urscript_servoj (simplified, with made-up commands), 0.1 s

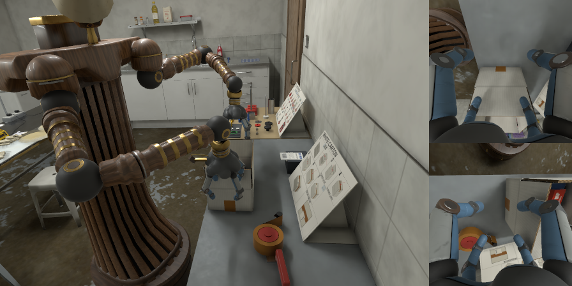R joints 36 78 -88 103 90 -84 1, 637 -32 940, -10 24 -97, 42 89 18, 105, tips 0 -62 179, 62 0 179, 0 62 179, -62 0 179. L joints 89 96 -104 132 93 -62 -73, 481 375 936, 9 -24 -97, 42 89 -19, 155, tips 0 87 178, 87 0 179, 0 -87 179, -88 0 179. Torso joints 301. Base. Camera 1067 -782 1544, -47 77 -43, 87 49 -7
right: servoj([0.6265, 1.3678, -1.5351, 1.8048, 1.5632, -1.4634, 0.0168])
right: rq_move(118)
right: set_thumb([0.000, -0.062, 0.179])
right: set_index([0.062, 0.000, 0.179])
right: set_middle([0.000, 0.062, 0.179])
right: set_ring([-0.062, 0.000, 0.179])
left: servoj([1.5456, 1.6759, -1.8100, 2.3020, 1.6164, -1.0877, -1.2827])
left: rq_move(53)
left: set_thumb([0.000, 0.087, 0.178])
left: set_index([0.087, 0.000, 0.179])
left: set_middle([0.000, -0.087, 0.179])
left: set_ring([-0.088, 0.000, 0.179])
set_torso([0.301])
set_base([0.000, 0.000, 0.0000])

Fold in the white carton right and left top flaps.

right: servoj([0.6022, 1.3641, -1.5340, 1.8156, 1.5530, -1.4576, 0.0510])
right: set_thumb([0.000, -0.063, 0.179])
right: set_ring([-0.063, 0.000, 0.179])
left: servoj([1.5066, 1.6707, -1.8087, 2.3110, 1.5959, -1.0837, -1.2290])
left: rq_move(52)
left: set_ring([-0.088, 0.000, 0.178])
set_base([0.000, 0.000, -0.0003])
